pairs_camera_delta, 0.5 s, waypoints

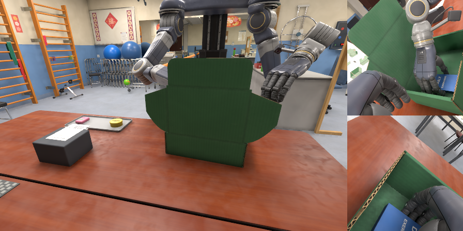R 161 102 589, 2 93 38, 95 10 -30, 54, tips 15 8 125, 21 77 126, 4 78 125, -13 77 122, -27 74 109. L 316 -50 533, -14 94 30, 88 -2 47, 42, tips 15 -18 125, 21 -75 125, 3 -75 125, -13 -76 122, -28 -78 110. Base. Camera 1052, -2 -93 -38

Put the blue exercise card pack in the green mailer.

R: position x=+0 y=+0 z=+0 grip=+24 thumb thumb_x=+0 thumb_y=-12 thumb_z=+0 index index_x=+0 index_y=+17 index_z=+0 middle middle_x=+0 middle_y=+16 middle_z=+0 ring ring_x=+1 ring_y=+17 ring_z=+0 little little_x=+0 little_y=+18 little_z=-1 | L: position x=+0 y=+0 z=+0 rotation rx=+0.0 ry=+0.0 rz=-0.1 grip=+1 thumb thumb_x=+0 thumb_y=+0 thumb_z=-1 index index_x=+0 index_y=+0 index_z=+0 middle middle_x=+0 middle_y=+0 middle_z=+0 ring ring_x=+0 ring_y=+0 ring_z=+0 little little_x=+0 little_y=+0 little_z=+0 | base forward=+0 left=+0 turn_left=+0.0
